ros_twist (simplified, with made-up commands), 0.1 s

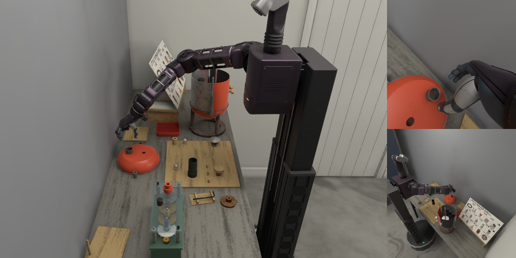R 609 -170 137, -5 -2 -100, 99 9 -5, 54, tips 12 6 105, 20 73 106, 5 73 105, -8 34 55, -18 33 50. Base. Camera 414 1137 983, -7 -85 -52, -100 6 3

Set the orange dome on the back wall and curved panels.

twist: {linear: {x: 0.000, y: 0.003, z: -0.093}, angular: {x: 0.07, y: -0.06, z: -0.28}}
gripper: {position: 0.054}
thumb: {thumb_x: 0.000, thumb_y: 0.000, thumb_z: 0.000}
index: {index_x: 0.000, index_y: 0.000, index_z: 0.000}
middle: {middle_x: 0.000, middle_y: 0.000, middle_z: 0.000}
ring: {ring_x: 0.000, ring_y: 0.000, ring_z: 0.000}
little: {little_x: 0.000, little_y: 0.000, little_z: 0.000}
cmd_vel: {linear: {x: 0.000, y: 0.000}, angular: {z: 0.00}}
